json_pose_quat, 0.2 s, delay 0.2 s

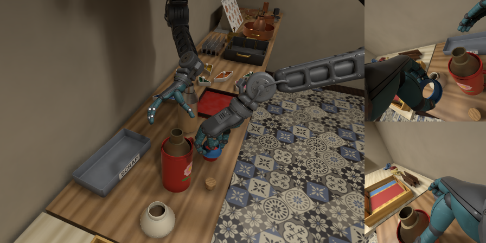R 358 51 264, 37 63 -68, 86 -51 0, 96, tips 15 -24 116, 21 118 116, 4 118 118, -13 118 114. L 377 242 285, 0 0 -100, -90 44 0, 44, tips 15 -16 124, 24 -75 126, 6 -74 125, -10 -43 56. Base. Camera 815 550 802, -55 -55 -63, -72 70 3
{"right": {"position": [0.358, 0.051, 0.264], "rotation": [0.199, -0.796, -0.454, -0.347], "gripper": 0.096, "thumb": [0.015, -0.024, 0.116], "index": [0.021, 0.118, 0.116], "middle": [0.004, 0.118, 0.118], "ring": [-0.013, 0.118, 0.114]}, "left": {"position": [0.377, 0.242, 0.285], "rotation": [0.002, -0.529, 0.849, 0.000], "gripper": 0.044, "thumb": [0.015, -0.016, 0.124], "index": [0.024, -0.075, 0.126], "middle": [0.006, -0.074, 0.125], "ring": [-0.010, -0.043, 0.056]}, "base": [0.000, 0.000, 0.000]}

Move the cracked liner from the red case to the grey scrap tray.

{"right": {"position": [0.353, 0.078, 0.287], "rotation": [0.157, -0.841, -0.397, -0.331], "thumb": [0.015, -0.025, 0.116], "index": [0.021, 0.117, 0.116]}, "left": {"gripper": 0.029, "thumb": [0.015, -0.032, 0.122], "index": [0.023, -0.068, 0.125], "middle": [0.006, -0.067, 0.123], "ring": [-0.010, -0.043, 0.055]}, "base": [0.000, 0.000, -0.001]}
